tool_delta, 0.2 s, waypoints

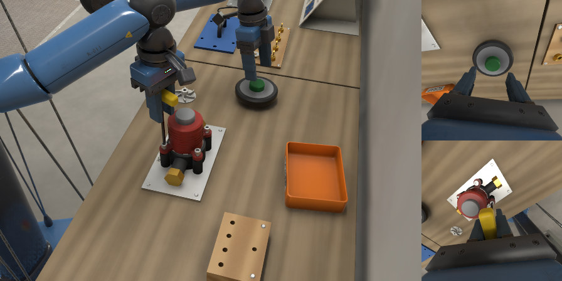R -88 550 651, 0 100 -1, -65 0 -76, 22. L 129 617 900, 18 98 -12, 55 0 84, 66. Base. Camera 711, 1 70 72, 100 -2 0

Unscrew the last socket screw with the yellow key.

R500501500500500553478 L500500500500500500500 B500500500
